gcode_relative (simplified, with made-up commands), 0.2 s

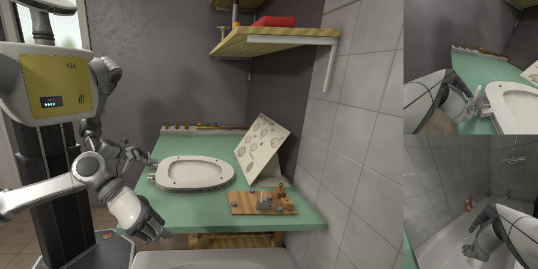R 683 -62 898, 32 56 -76, 87 -50 0, 19, tips 15 26 134, 17 75 135, 7 47 80, -11 44 72. L 225 309 819, 59 47 -65, 60 -80 -3, 5, tips 16 -35 134, 18 -64 135, 7 -48 68, -11 -47 60. Base. Camera 989 -371 1281, -51 80 -30, 84 54 2

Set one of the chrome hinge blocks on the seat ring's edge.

T2 G91 G1 X-0.4 Y0.9 Z-10.3 A-0.5 B-0.4 C0.0 S0.0
T2 M100 (thumb) 1.0 0.5 -0.5
